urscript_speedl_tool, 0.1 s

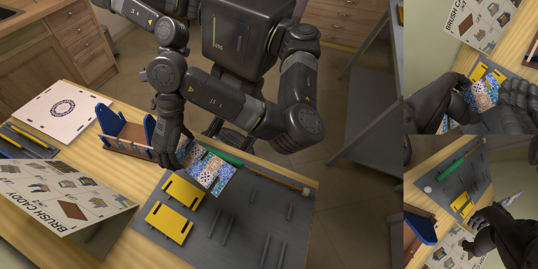R -135 445 391, -67 68 -29, 68 41 -61, 37, tips 15 21 124, 21 73 125, 4 72 125, -12 73 121, -28 75 109. L -64 452 264, 40 91 7, 60 -32 73, 69, tips 15 -4 125, 21 -87 125, 4 -88 125, -13 -88 122, -27 -83 109. Base. Camera 720, -1 82 57, 100 1 0

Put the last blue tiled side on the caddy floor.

speedl(in_tool([-0.015, 0.056, -0.087, 0.01, -0.44, -0.58]), a=5) # right
rq_move(159) # right
set_thumb([0.000, 0.000, 0.000]) # right
set_index([0.000, 0.000, 0.000]) # right
set_middle([0.000, 0.000, 0.000]) # right
set_ring([0.000, 0.000, 0.000]) # right
set_little([0.000, 0.000, 0.000]) # right
speedl(in_tool([-0.003, 0.002, 0.001, 0.00, 0.00, 0.00]), a=5) # left
rq_move(113) # left
set_thumb([0.000, 0.000, 0.000]) # left
set_index([0.000, 0.000, 0.000]) # left
set_middle([0.000, 0.000, 0.000]) # left
set_ring([0.000, 0.000, 0.000]) # left
set_little([0.000, 0.000, 0.000]) # left
set_base([0.000, 0.000, 0.00])
